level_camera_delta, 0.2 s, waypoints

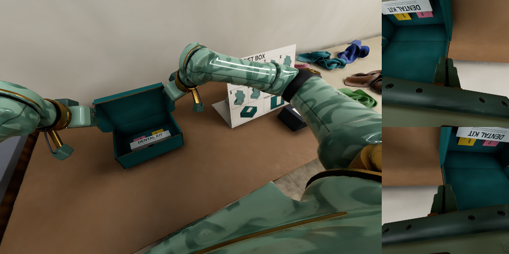R -65 326 393, -40 82 41, -71 1 -71, 2. L -311 325 275, -5 82 57, -100 1 -9, 2. Base. Head -25 52. Camera 527, 0 79 62, 100 0 0

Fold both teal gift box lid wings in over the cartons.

R512502516499467500522 L479503502501533500522 B500500500 E501500
